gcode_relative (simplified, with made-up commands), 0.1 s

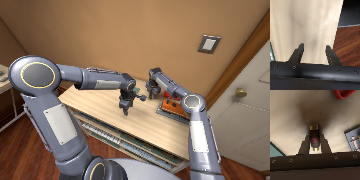R 634 33 22, 0 0 -100, -59 -80 0, 24. L 410 152 116, 0 0 -100, -98 19 0, 57. Base. Camera 52 21 682, 67 17 -72, 25 -97 0

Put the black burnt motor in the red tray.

T1 G91 G1 X0.8 Y-0.5 Z8.8 A-0.1 B0.1 C-0.5 S0.0
